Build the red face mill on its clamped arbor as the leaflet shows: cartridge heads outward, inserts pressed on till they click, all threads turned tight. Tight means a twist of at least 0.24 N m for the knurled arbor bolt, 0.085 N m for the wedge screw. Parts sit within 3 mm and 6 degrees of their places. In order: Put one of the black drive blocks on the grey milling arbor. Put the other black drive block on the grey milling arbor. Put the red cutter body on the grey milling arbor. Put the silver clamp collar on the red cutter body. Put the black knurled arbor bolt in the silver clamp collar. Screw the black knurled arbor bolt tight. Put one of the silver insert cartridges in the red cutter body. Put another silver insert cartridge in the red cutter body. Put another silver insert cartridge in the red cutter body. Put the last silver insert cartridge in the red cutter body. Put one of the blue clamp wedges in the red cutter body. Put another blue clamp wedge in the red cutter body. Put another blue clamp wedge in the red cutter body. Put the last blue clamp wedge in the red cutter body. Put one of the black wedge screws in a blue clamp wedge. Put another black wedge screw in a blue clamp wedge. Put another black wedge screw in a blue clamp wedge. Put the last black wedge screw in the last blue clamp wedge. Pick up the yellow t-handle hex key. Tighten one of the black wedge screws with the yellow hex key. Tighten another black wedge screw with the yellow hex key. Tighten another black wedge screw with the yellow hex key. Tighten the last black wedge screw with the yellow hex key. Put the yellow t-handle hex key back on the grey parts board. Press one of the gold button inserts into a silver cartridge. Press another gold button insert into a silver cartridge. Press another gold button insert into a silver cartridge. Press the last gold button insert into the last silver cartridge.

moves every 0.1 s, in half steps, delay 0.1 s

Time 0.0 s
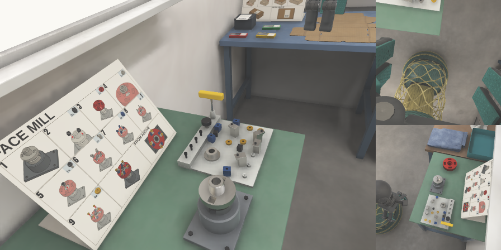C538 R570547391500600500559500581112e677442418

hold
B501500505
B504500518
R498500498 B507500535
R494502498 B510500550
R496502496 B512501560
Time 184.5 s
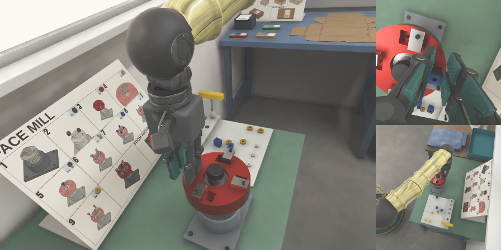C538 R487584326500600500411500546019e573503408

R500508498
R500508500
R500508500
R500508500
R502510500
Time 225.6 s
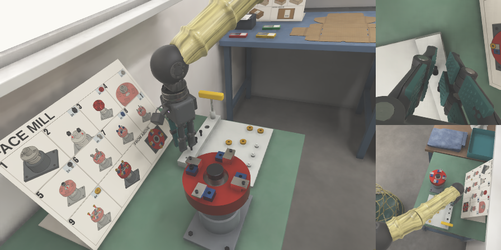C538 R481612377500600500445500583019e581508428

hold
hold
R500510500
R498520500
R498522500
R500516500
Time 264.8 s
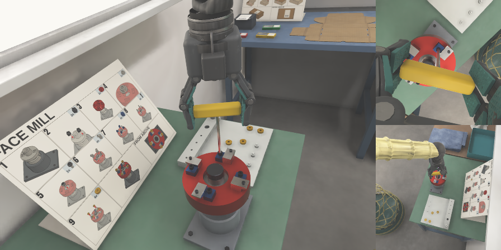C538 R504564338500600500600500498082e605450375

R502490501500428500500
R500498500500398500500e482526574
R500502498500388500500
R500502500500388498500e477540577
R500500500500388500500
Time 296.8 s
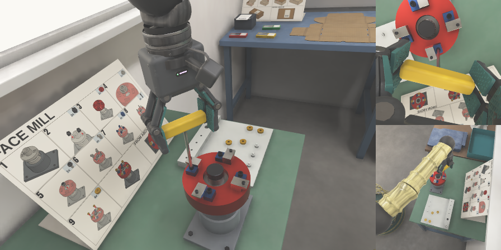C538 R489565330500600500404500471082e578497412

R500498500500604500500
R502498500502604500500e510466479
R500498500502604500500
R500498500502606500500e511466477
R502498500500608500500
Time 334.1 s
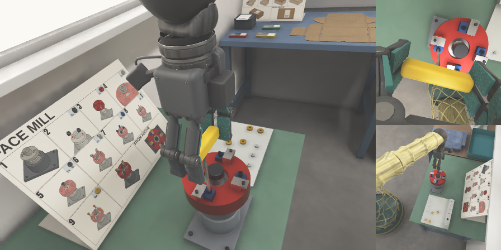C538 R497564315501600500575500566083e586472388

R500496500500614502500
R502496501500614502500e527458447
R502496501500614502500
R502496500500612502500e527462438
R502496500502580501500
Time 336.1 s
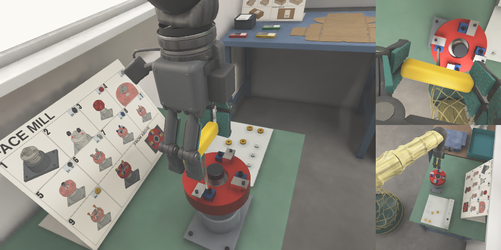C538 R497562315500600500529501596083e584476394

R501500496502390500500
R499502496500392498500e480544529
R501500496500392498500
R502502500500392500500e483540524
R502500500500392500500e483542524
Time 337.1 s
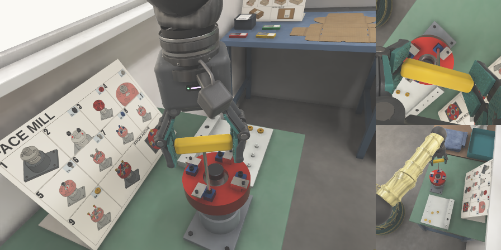C538 R497562315500600500402500481083e575497407

R502502500502398500500e488534509
R502500500500398500500
R500500502500396500500e491532512
R503500503500396500500
R502502501500398500500e490532509
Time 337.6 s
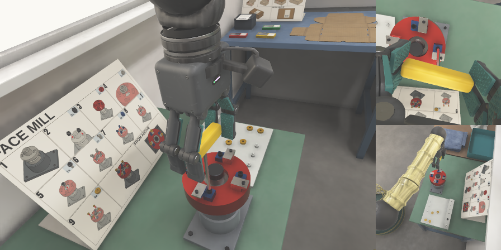C538 R498562315500600500461500408083e573505410

R500500500500396500500
R499500502501416498500e495520503
R500500500502458500500
R501500498500490500500
hold
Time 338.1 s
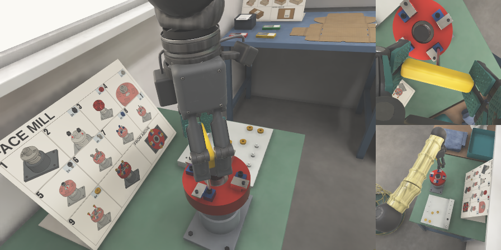C538 R498562315500600500519500402083e571510411

R500498500500500500500
hold
hold
R500500500500498500500
R498502500
R498504500
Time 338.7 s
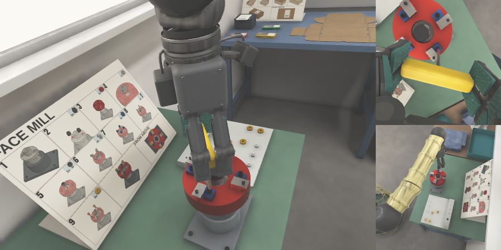C538 R498562315500600500520500402083e571510410

R500506498
R502506500
R502506500500518500500
R502502500500558500500e504490499
R501500498500590500500
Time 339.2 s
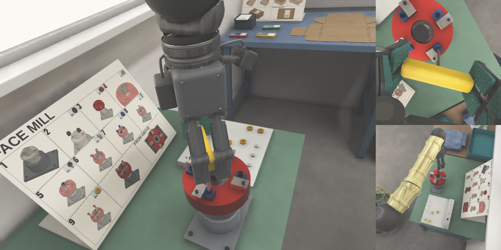C538 R498564315500600500499500400083e572509410

R501498498500602500500e506476492
R501498498500604500500
R501498498498604500500e509472494
R500498498498606500500e508474492
R500498498500606500500
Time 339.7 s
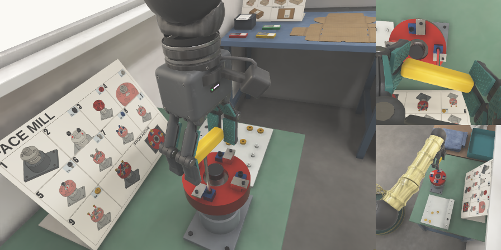C538 R498564315500600500416500445083e574502408

R500498498500606500500e509468486
R500498498500604500500
R500498498500604500500e509470486
R500498498500604500500
R500498498500606500500e512466483
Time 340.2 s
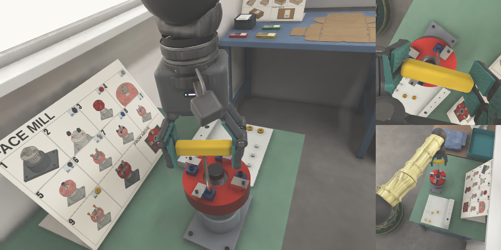C538 R497564315500600500409500542083e577492404

R500498498500606500500
R500498500498608500500e514464480
R500498500498608500500
R500498500500608500500e516462474
R500498500500610500500
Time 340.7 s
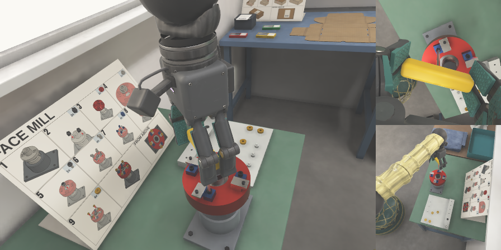C538 R497564315500600500489500599083e581482398

R500498500500610500500e519460469
R500496500500610500500
R500496500498612500500e522458464
R502496500500614502500e522458462
R502496500500614502500
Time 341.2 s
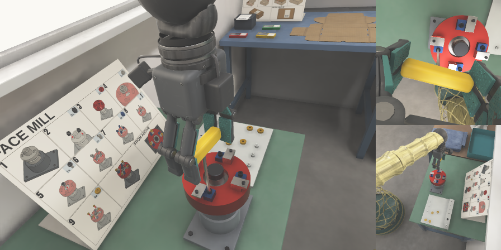C538 R497564315501600500582500557083e587471388

R502496500500616502500e527456447
R502496500500616502500
R502496501500612502500e529462438
R502496501500576502500
R500496502500530502500
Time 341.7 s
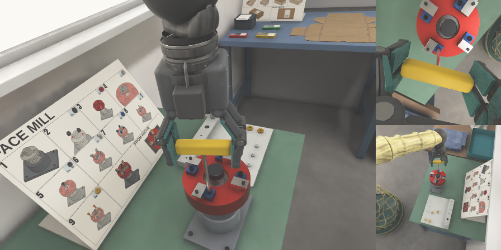C538 R497564315500600499594500467083e593461374

hold
R500498500502500500500
R500498500
R500496500
R500490502500492500500
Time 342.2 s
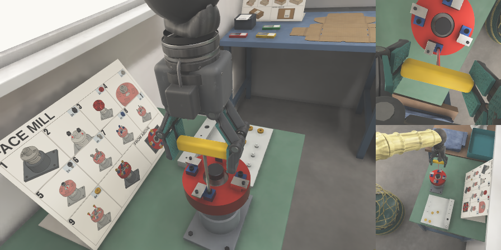C538 R497564315500600500592500461083e594461373

R500484502500482500500
R500486500500450500500e490512529
R500496498502412500500e477530551
R496502499502392500500
R496504501500386498500e472542556
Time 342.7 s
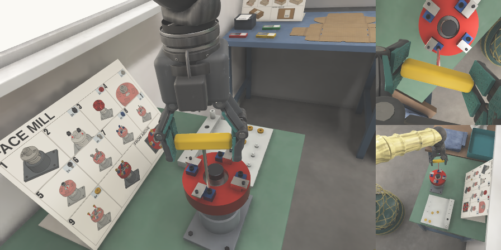C538 R497562316500600500599500511083e590466382

R500500498500386498500e474544555
R499500496500386500500
R499502496500390500500e477544542
R501502498500392500500
R500502498500392500500e479544534
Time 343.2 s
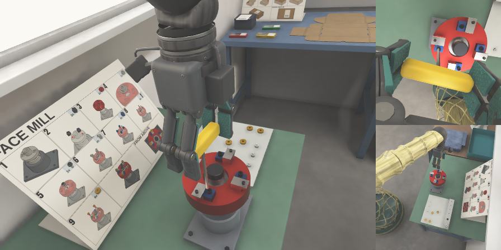C538 R497562315500600500538500593083e583477395

R501498498500392500500
R501500496502392500500e482542527
R501500496502392500500
R501502498500392498500e483542523
R504500499500392498500
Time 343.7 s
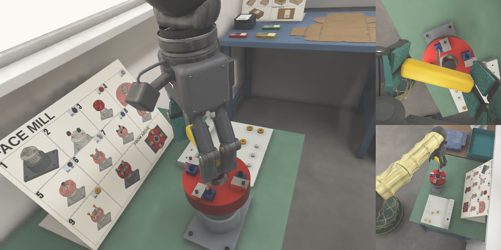C538 R497562314500600500432500573083e578488402

R504502499500392500500e486538520
R501500498500394500500e486538520
R502500500500396500500e487534515
R502500500500398500500e489532515
R504500499500398500500
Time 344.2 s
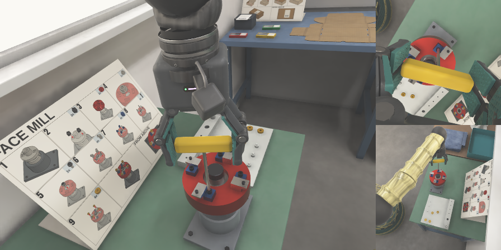C538 R497562315500600500402500481083e575498407

R502500500500396500500e490532511
R502500501502396500500e490534511
R503502503502398500500
R500500502500396500500e492528510
R500500500500396500500
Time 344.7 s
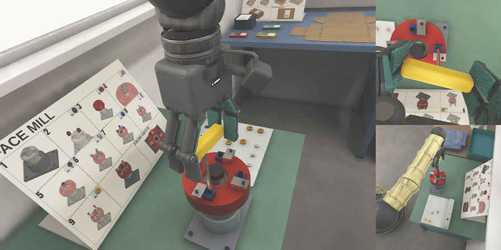C538 R498562315500600500453500411083e573506410

R500502502500398500500e489530505
R500500500500416498500
R500500500500458500500
hold
hold
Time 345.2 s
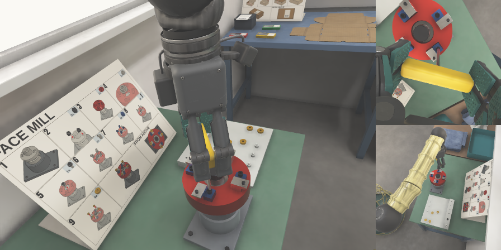C538 R498562315500600500519500402083e571510411

R500500500500500500500
hold
hold
hold
R498500500502498500500
hold
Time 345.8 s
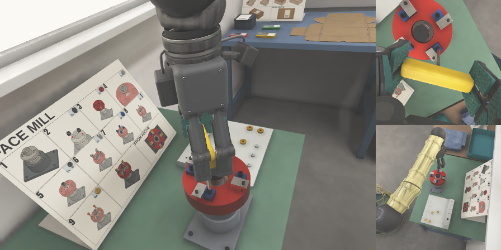C538 R498562315500600500520500402083e571510411

R498504499
R500506500
R500508500
R500504500500520500500e498506500
R500502500500560500500
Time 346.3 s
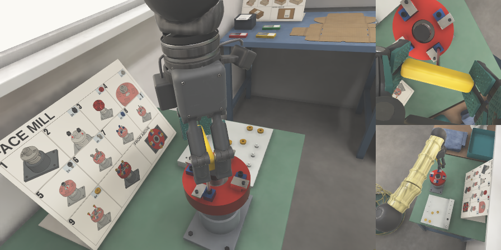C538 R497564315500600501518501402083e571511410

R502502500500590500500e505480497
R501500498500602502500
R501500498500604500500e508472492
R501500498500604500500e506476492
R501498498500604500500
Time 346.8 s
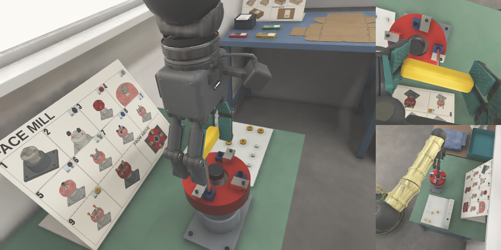C538 R497564315500600500429500430083e573504409

R500498498500606500500e510470489
R500498498500606500500
R500498498500604500500e509470488
R500498498500604500500
R500498498500604500500e511468485
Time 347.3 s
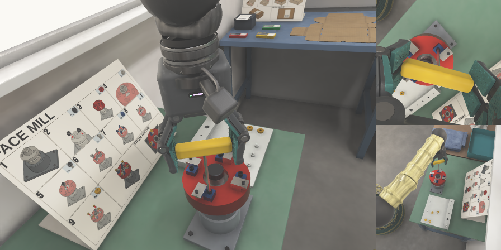C538 R497564315500600500401500513083e576495405

R500498498500604500500
R500498498500606500500e512466483
R498498499500604500500
R498498500498606500500e516462480
R500498500499608502500e516462480
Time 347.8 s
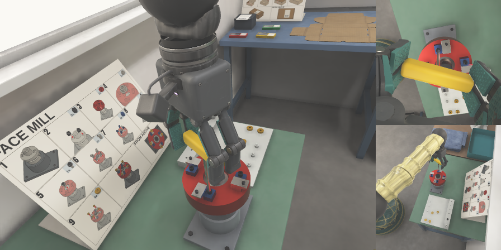C538 R497564315501600500457500590083e579486400

R500498500500608502500
R500496500500608500500e519458469
R500496500500610500500e519460469
R500496500500610502500
R500496502499610502500e524456462
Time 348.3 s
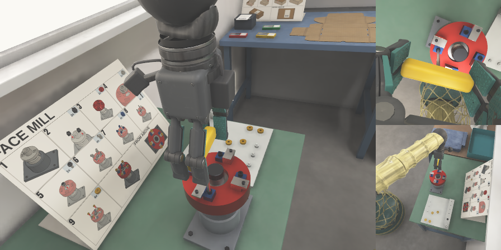C538 R497564315500600500565500576083e585474391

R502496500500612502500e523460460
R502496500500614502500
R502496500500616502500e528456444
R502496500500614502500
R502496501500586502500e520470454
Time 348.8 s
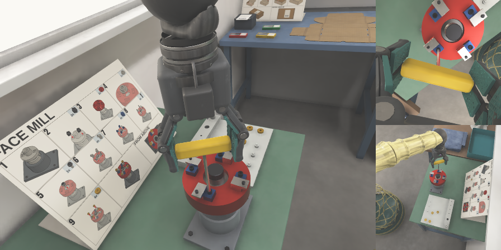C538 R497565316500600500599500488083e591463377

R500496502502538501500
hold
hold
hold
R500490500502492501500
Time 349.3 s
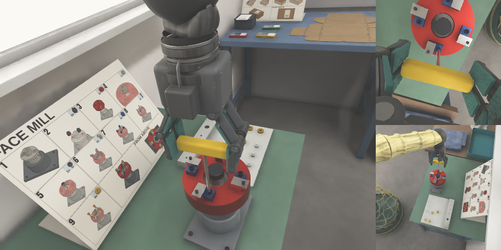C538 R497564316500600500592500462083e592462375

R500484500502478501500
R500488500500440500500
R498498500500404498500e478534554
R496502501500388498500e471544562
R498502500500386500500e474544555
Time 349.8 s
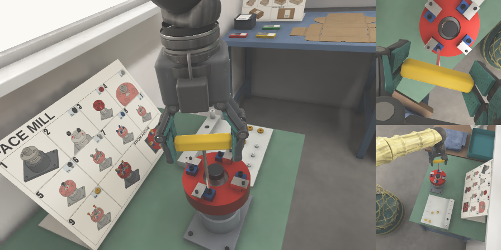C538 R497562316500600500599500515083e589467385

R499500496500388500500e476544549
R501500496500386500500
R498500499500388500500e477544540
R500502498502392500500
R501502498502392500500e479544532
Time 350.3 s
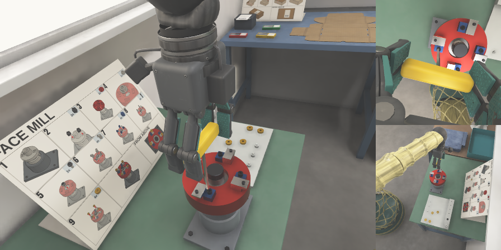C538 R497562315500600500533500594083e583479396

R501500496500392500500
R499500496500392500500e482542527
R501500498500392500500
R503502497501392498500e484540520
R503500497502392500500
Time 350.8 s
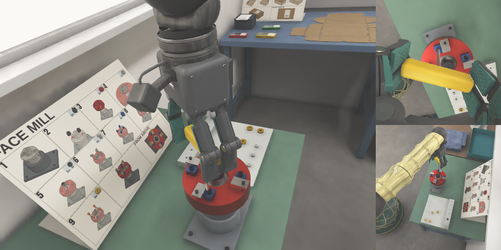C538 R497562315500600500436500577083e578490403

R502500500500394500500e486538518
R504500499500394498500
R502502500500396500500e487536513
R502500500500396500500
R504500499500396500500e488534511
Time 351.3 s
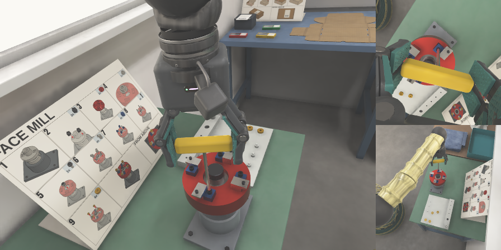C538 R497562315500600500403500476083e575499407

R502500501500398500500
R500502502502396500500e490532509
R502498501502398500500
R502500501500396500500e492528508
R500500502500396500500
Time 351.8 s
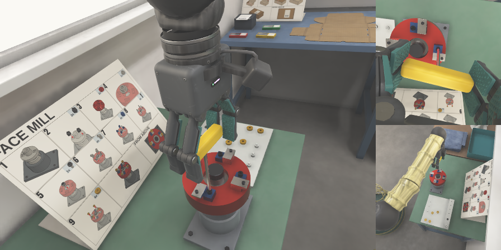C538 R498562315500600500466500406083e572507410

R499502502500398498500e491530506
R500500500500426500500
R500500500500466500500
hold
hold
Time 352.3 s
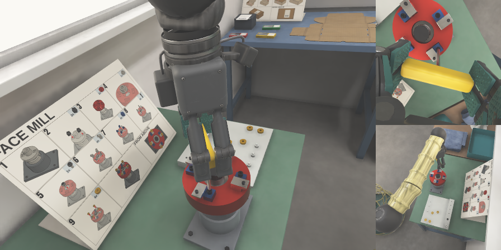C538 R498562316500600500519500402083e571511411

R500500498500500500500
R500502498
R500506500
R500508500
R500506500
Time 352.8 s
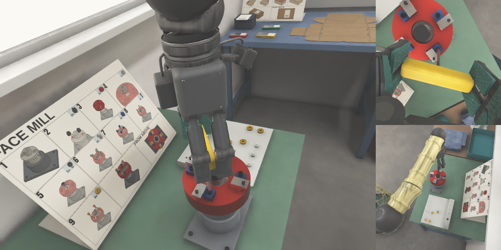C538 R498564315500600500520500402083e571512411

R502504500500526500500e500500498
R501502498500568500500
R501500498500592500500e505480495
R501498498500598500500
R501498498500600500500e506476492
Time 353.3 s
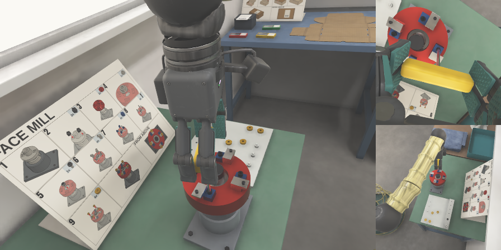C538 R498564315500600500459500409083e572508410

R501498498500604500500
R501498498500604498500e506474490
R500498498500604498500
R500498498500606500500e508472490
R500498498500606500500
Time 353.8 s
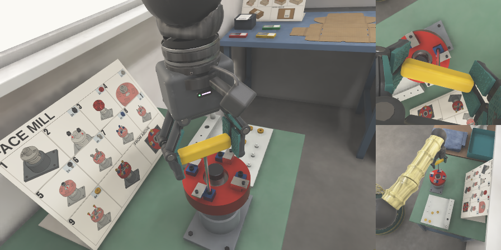C538 R497564315500600500400500495083e574500408

R500498498500604500500e511470487
R500498498500604500500
R500498498500604500500e513466485
R500498500500606500500
R500498500500604500500e512466483
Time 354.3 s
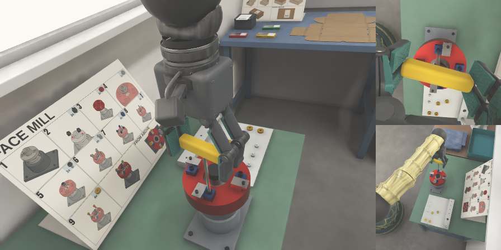C538 R497564315500600500434500575083e578490403

R500498500500604500500
R500498500498608500500e515462476
R500498500498610500500
R500498500500610500500e518460471
R500498500500608500500
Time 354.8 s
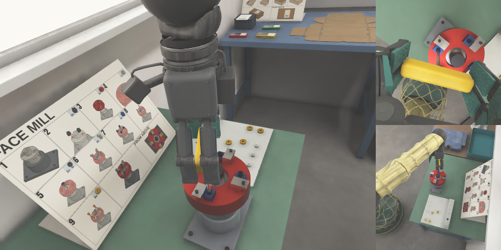C538 R497565315500600500531500595083e582480396

R500496500498610500500e519460467
R500496502498610500500
R502496501500612502500e523458458
R502496500500612502500
R502496500500614502500e526456445
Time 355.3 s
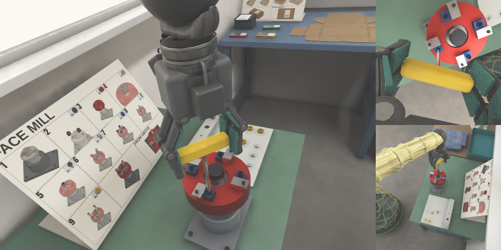C538 R497565316500600500598500519083e588469385

R502496500500612502500
R502496500500580502500e519472457
R500496502502534501500
R500496502502506500500
hold
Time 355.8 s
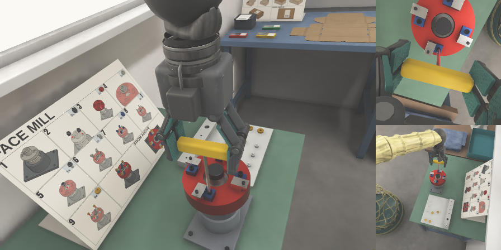C538 R497565315500600500592500462083e592463377

hold
R500492502500494500500
R500484502500486500500
R500486500502454500500
R500494498502412500500e481528543
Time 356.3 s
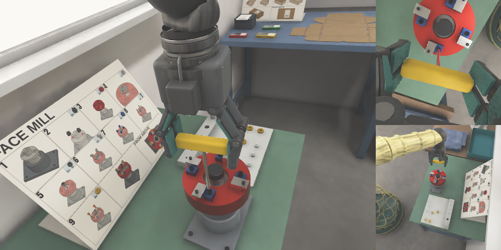C538 R497562316500600501599500487083e592463379

R498502499500390500500
R496504501500388498500e474544555
R500502498500388500500
R499500496500386500500e475546545
R499500496500388500500
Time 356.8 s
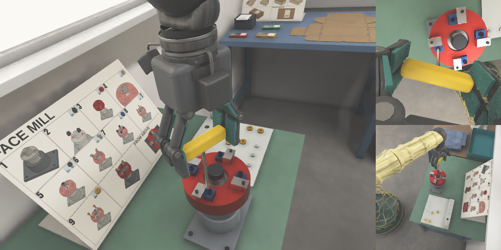C538 R497562315499600500566501575083e585475393

R500502498500390500500e478546536
R501500498502390500500
R501500496502392500500e480542527
R501500496500392500500
R501502498500392498500e483542524
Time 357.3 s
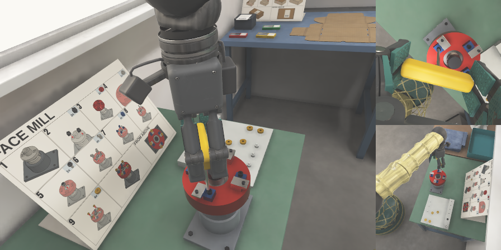C538 R497562315500600500468500595083e579486401

R503500497500392498500
R501500498500394500500e486538518
R501500498500396500500e486538518
R504502499500396500500e487536515
R502500500500396500500e489534513
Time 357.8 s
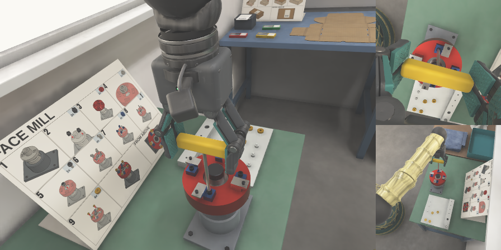C538 R497562314500600499403501524083e576497406

R502500500502396500500e488534511
R502500500502396500500
R502500501500398500500e492528510
R504500501500396500500e491534512
R502500501500396500500
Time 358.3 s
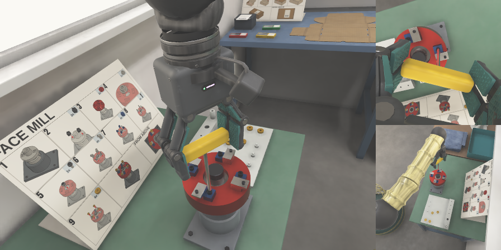C538 R498562315500600500434500425083e573505409

R500500502500398500500e491526506
R500500502500396500500
R500500502500398498500e493528506
R500500502502410500500
R500500500500450500500
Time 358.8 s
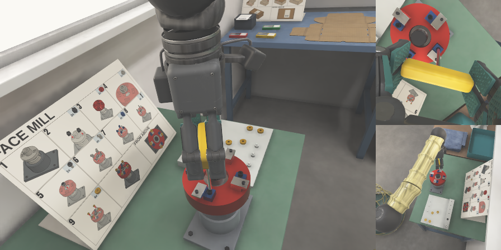C538 R498563316500600501517501401083e571512411

R501500498500484500500
hold
hold
hold
R498498499
R498500499
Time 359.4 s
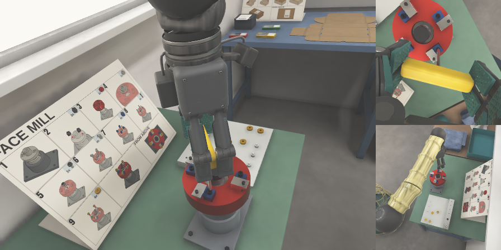C538 R498563315500600500520500402083e571512411

R498504499
R500508500e497512503
R500508500
R500506500500512500500
R501502498500552500500e504488499
